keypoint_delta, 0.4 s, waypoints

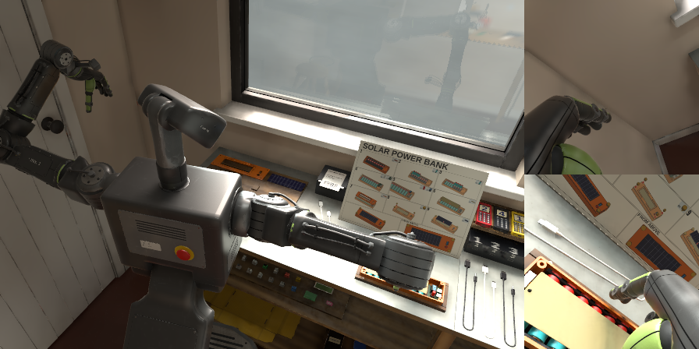R 450 963 746, 3 100 -2, 42 1 91, 96, tips 15 -12 123, 23 102 126, 6 106 125, -10 41 66, -21 40 59. L -528 611 1157, 0 100 0, -24 0 -97, 96, tips 15 12 123, 21 -106 124, 4 -106 125, -13 -107 122, -28 -104 102. Base. Camera 1006, 2 62 79, 100 -3 0

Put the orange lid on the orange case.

R497490504501500505498500497t500507501i501498500m500495500r500500500l500500500 L500500500
